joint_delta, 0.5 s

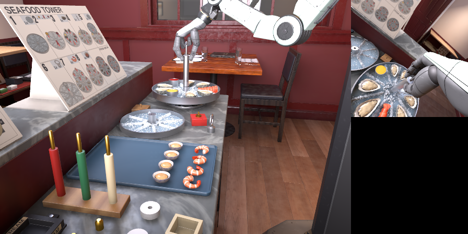R joints 78 28 86 22 -84 -34, 303 -603 210, 0 0 -100, 76 -65 0, 16, tips 19 39 148, 31 74 150, 8 75 150, -13 51 68. Torso joints 782. Base. Camera 959 430 404, -47 -81 -36, -86 50 0

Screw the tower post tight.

R411456572208534951485t501511497i499494498m500493497r500500500 B500500500
